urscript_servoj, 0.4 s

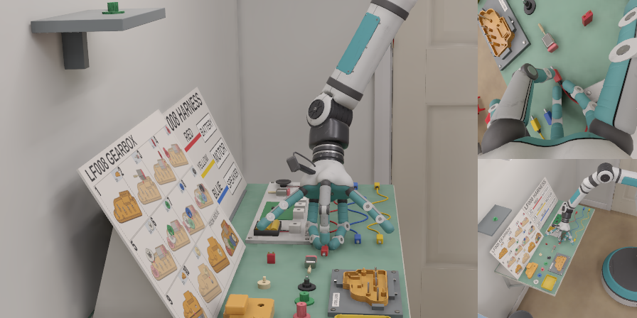R joints 2 70 80 66 39 50, 691 125 21, 19 57 -80, -25 -76 -60, 21, tips 0 -20 146, 113 -37 129, 10 14 146, -11 14 146, -112 -37 129. Torso joints 778. Camera 1033 1455 521, -14 -96 -24, -99 15 -4
servoj([0.0318, 1.2133, 1.3975, 1.1544, 0.6827, 0.8731])
rq_move(221)
set_thumb([0.000, -0.020, 0.146])
set_index([0.113, -0.037, 0.129])
set_middle([0.010, 0.014, 0.146])
set_ring([-0.011, 0.014, 0.146])
set_little([-0.112, -0.037, 0.129])
set_torso([0.778])

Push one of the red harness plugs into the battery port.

servoj([0.0317, 1.2172, 1.3946, 1.1571, 0.6840, 0.8706])
rq_move(236)
set_thumb([0.000, -0.014, 0.146])
set_index([0.112, -0.036, 0.130])
set_middle([0.008, 0.011, 0.147])
set_ring([-0.008, 0.010, 0.147])
set_little([-0.112, -0.036, 0.130])
